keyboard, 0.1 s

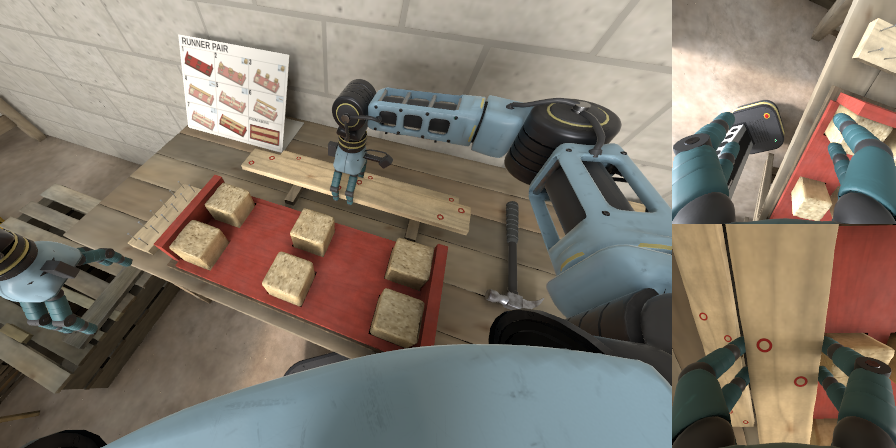R 33 477 420, -1 100 0, -35 0 -94, 68, tips 19 -42 131, 19 42 131, -19 42 131, -19 -42 131. L -420 426 129, 0 100 0, 4 0 100, 103, tips 19 59 131, 19 -59 131, -19 -59 131, -19 59 131. Base. Head -13 57. Camera 584, 0 84 54, 100 0 0

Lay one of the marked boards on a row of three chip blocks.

R> a10 s17 x15 L> x1
